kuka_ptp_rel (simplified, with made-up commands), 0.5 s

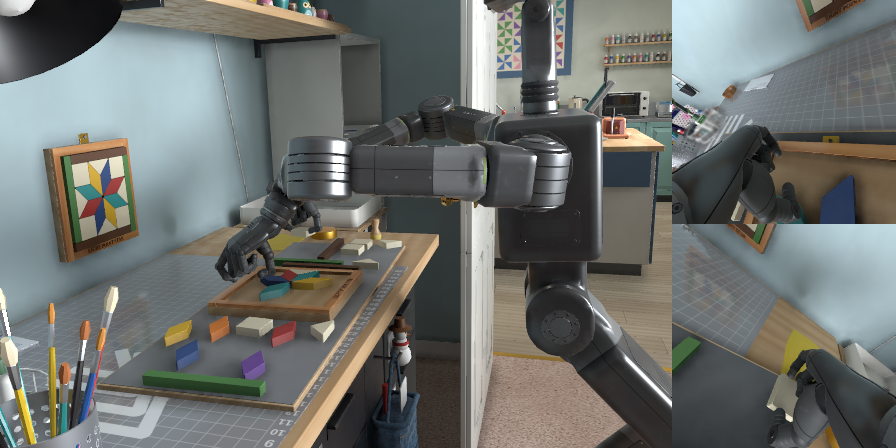R joints 109 48 -121 91 66 -50 66, 598 -297 924, 1 1 -100, 99 -16 0, 28, tips 16 18 107, 17 77 108, 6 45 63, -10 42 56, -22 41 51. L joints 99 25 -104 92 59 -87 109, 565 125 928, 2 -2 -100, -80 -60 0, 25, tips 17 -19 106, 17 -75 107, 6 -44 73, -10 -41 63, -21 -40 56. Torso joints 280. Base. Camera 56 1191 1302, 28 -93 -22, -96 -28 -4

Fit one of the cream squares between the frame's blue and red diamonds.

R: PTP_REL {A1 0.28, A2 -14.79, A3 2.46, A4 4.35, A5 -2.07, A6 -7.52, A7 13.94}
R: GRIP(12.9)
L: PTP_REL {A1 0.95, A2 14.78, A3 -1.93, A4 -4.79, A5 0.23, A6 17.04, A7 -25.75}
L: GRIP(24.6)
L: SET_middle({middle_x 0.0, middle_y 0.8, middle_z 1.1})
L: SET_ring({ring_x 0.0, ring_y 0.2, ring_z 1.1})
L: SET_little({little_x -0.2, little_y 0.3, little_z 3.3})
SET_torso({t1 -1.0})
